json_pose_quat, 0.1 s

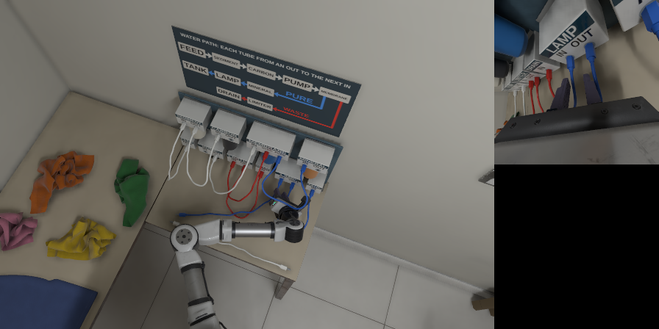R 836 -75 81, 75 32 -58, -5 -84 -54, 26. Base. Camera 302 -85 1535, 39 10 -91, 24 -97 -1
{"arm": {"position": [0.836, -0.075, 0.081], "rotation": [0.244, -0.878, 0.138, -0.387], "gripper": 0.026}, "base": [0.000, 0.000, 0.000]}

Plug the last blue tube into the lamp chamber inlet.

{"arm": {"position": [0.794, -0.096, 0.077], "rotation": [0.249, -0.885, 0.088, -0.384]}}
